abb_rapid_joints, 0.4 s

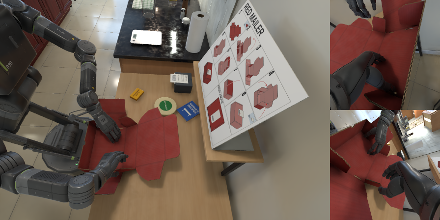R joints 44 43 -14 62 86 -90 -100, 539 -387 922, 35 8 -94, 1 100 9, 34, tips 15 22 124, 21 71 126, 4 72 125, -12 73 122, -28 86 110. L joints 60 -3 -88 74 33 -55 45, 439 -191 815, 1 -1 -100, -74 68 -1, 94, tips 16 7 124, 21 -98 126, 4 -105 124, -13 -101 122, -28 -100 104. Torso joints 334. Base. Camera 686 -585 1647, 6 56 -82, 100 1 7
T_ROB_R: MoveAbsJ [43.8,42.5,-13.7,61.5,85.6,-89.7,-100.2], vmax, fine, tool0;
T_ROB_R: g_MoveTo 34.4;
T_ROB_R: Set_thumb [15.3,22.0,124.5];
T_ROB_R: Set_index [20.7,71.0,125.6];
T_ROB_R: Set_middle [3.8,71.8,125.3];
T_ROB_R: Set_ring [-12.1,72.6,121.5];
T_ROB_R: Set_little [-27.5,85.7,109.7];
T_ROB_L: MoveAbsJ [59.6,-3.3,-88.4,73.9,33.3,-55.4,44.9], vmax, fine, tool0;
T_ROB_L: g_MoveTo 93.6;
T_ROB_L: Set_thumb [15.9,7.2,124.3];
T_ROB_L: Set_index [20.9,-98.0,126.2];
T_ROB_L: Set_middle [3.6,-104.7,124.1];
T_ROB_L: Set_ring [-12.6,-101.4,121.7];
T_ROB_L: Set_little [-27.9,-100.2,104.0];
Set_torso [334.2];
Set_base [0.0,0.0,0.0];

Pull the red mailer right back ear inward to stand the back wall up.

T_ROB_R: MoveAbsJ [44.0,42.0,-14.0,60.0,85.3,-89.2,-101.3], vmax, fine, tool0;
T_ROB_R: g_MoveTo 28.3;
T_ROB_R: Set_thumb [15.8,27.6,123.4];
T_ROB_R: Set_index [20.7,66.7,124.7];
T_ROB_R: Set_middle [3.7,70.1,125.3];
T_ROB_R: Set_ring [-12.1,70.6,121.5];
T_ROB_R: Set_little [-27.6,74.4,109.1];
T_ROB_L: MoveAbsJ [58.9,-3.7,-89.1,71.9,34.2,-55.0,44.1], vmax, fine, tool0;
T_ROB_L: g_MoveTo 79.1;
T_ROB_L: Set_thumb [15.0,-3.8,126.4];
T_ROB_L: Set_index [21.0,-95.6,126.9];
T_ROB_L: Set_middle [3.7,-100.8,125.8];
T_ROB_L: Set_ring [-12.7,-100.8,121.7];
T_ROB_L: Set_little [-27.9,-100.9,104.4];
